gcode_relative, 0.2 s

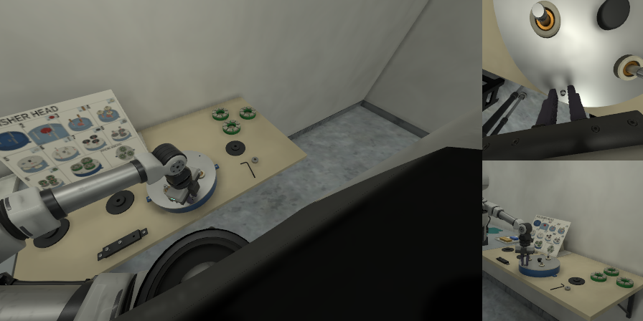R 540 5 63, 0 -1 -100, 69 -72 1, 18. Base. Camera 236 -35 603, 54 -29 -79, -47 -88 0

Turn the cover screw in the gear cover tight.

G91 G1 X0.0 Y0.1 Z0.0 A0.0 B0.0 C22.2 S18.2
